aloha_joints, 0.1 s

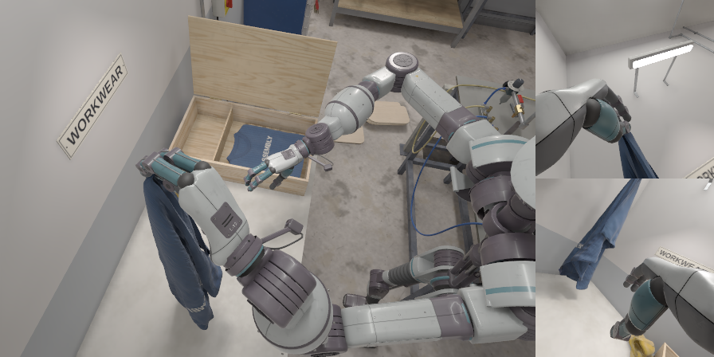R joints 94 61 -93 119 -153 24 -118, 696 -101 1177, 45 36 -82, 65 50 57, 89, tips 21 3 154, 30 113 155, 6 113 155. L joints 79 14 5 95 44 -57 -11, 816 241 1713, 88 -40 -27, -24 12 -96, 0, tips 23 -53 151, 31 -72 154, 6 -70 153. Torso joints 559. Base. Camera 626 497 2146, 5 -54 -84, -98 -19 6
[1.375, 0.242, 0.079, 1.658, 0.776, -0.996, -0.193, 0.00, 0.023, -0.053, 0.151, 0.031, -0.072, 0.154, 0.006, -0.070, 0.153, 1.632, 1.059, -1.630, 2.078, -2.678, 0.413, -2.060, 0.75, 0.021, 0.003, 0.154, 0.030, 0.113, 0.155, 0.006, 0.113, 0.155, 0.559, 0.000, 0.000, 0.000]

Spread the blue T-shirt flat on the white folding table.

[1.375, 0.242, 0.079, 1.658, 0.776, -0.995, -0.194, 0.00, 0.026, -0.079, 0.138, 0.029, -0.050, 0.145, 0.007, -0.063, 0.150, 1.632, 1.060, -1.630, 2.078, -2.678, 0.412, -2.060, 0.75, 0.021, 0.003, 0.154, 0.030, 0.113, 0.155, 0.006, 0.113, 0.155, 0.559, 0.000, 0.000, 0.000]
